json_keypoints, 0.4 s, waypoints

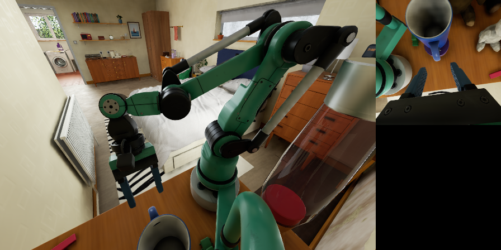R 139 130 139, -28 28 -92, 71 71 0, 46. Camera 21 254 405, 19 -80 -56, -97 -24 0
{"arm": {"points": [172.1, 96.9, 248.9, 115.5, 106.8, 138.5, 162.0, 153.6, 138.6]}}

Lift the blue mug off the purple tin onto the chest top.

{"arm": {"points": [171.1, 98.5, 246.4, 114.7, 108.4, 135.9, 161.3, 155.1, 136.0]}}
